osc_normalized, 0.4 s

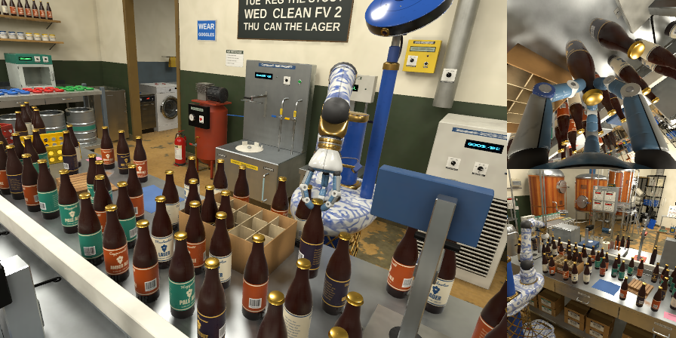R 521 182 261, 32 9 -94, 91 24 34, 20, tips 0 -18 144, 14 4 145, -18 12 146. Base. Camera 1250 480 632, -77 -54 -34, -59 80 5

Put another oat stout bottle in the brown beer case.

[0.058, -0.297, 0.498, 0.044, 0.022, -0.107, 0.92, 0.000, 0.000, 0.000, -0.008, 0.008, -0.001, -0.006, -0.005, 0.000, 0.000, 0.000, 0.000]
